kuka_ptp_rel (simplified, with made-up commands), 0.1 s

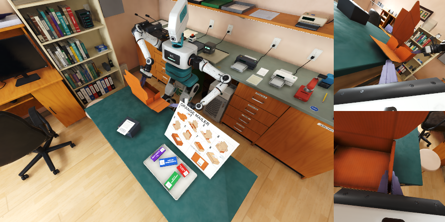R joints 134 15 -133 120 -104 52 109, 496 -90 23, 57 -3 -82, -5 -100 0, 9. L joints 74 85 -105 99 9 46 -75, 471 277 9, 48 -86 -18, -54 -45 71, 0. Torso joints 258. Base. Camera 1071 855 920, -45 -46 -77, -70 72 -2

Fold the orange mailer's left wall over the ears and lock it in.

R: GRIP(0.0)
L: PTP_REL {A1 2.37, A2 0.04, A3 1.23, A4 0.71, A5 -4.23, A6 -0.36, A7 11.31}
L: GRIP(0.3)
